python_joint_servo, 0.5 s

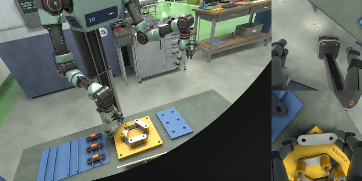R joints -3 9 89 12 -87 -109, 394 -279 30, -2 5 -100, -31 95 6, 88, tips 0 -54 146, 12 52 147, -12 51 146. L joints 18 4 97 4 -115 91, 497 260 210, 0 0 -100, 0 -100 0, 126, tips 0 75 145, 12 -74 147, -12 -74 147. Torso joints 945. Base. Camera 937 -578 680, -61 55 -58, 73 67 -14
right.servo_j([-0.053, 0.152, 1.554, 0.206, -1.516, -1.896])
right.gripper.move(0.088)
right.move_thumb(0.000, -0.054, 0.146)
right.move_index(0.012, 0.052, 0.147)
right.move_middle(-0.012, 0.051, 0.146)
left.servo_j([0.311, 0.074, 1.696, 0.078, -2.007, 1.581])
left.gripper.move(0.126)
left.move_thumb(0.000, 0.075, 0.145)
left.move_index(0.012, -0.074, 0.147)
left.move_middle(-0.012, -0.074, 0.147)
torso.move(0.945)
base.move(0.000, 0.000, 0.000)

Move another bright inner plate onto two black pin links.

right.servo_j([-0.064, 0.116, 1.561, 0.118, -1.493, -1.901])
right.gripper.move(0.089)
right.move_thumb(0.000, -0.053, 0.146)
right.move_index(0.012, 0.053, 0.146)
right.move_middle(-0.012, 0.053, 0.147)
left.servo_j([0.311, 0.073, 1.696, 0.077, -2.007, 1.581])
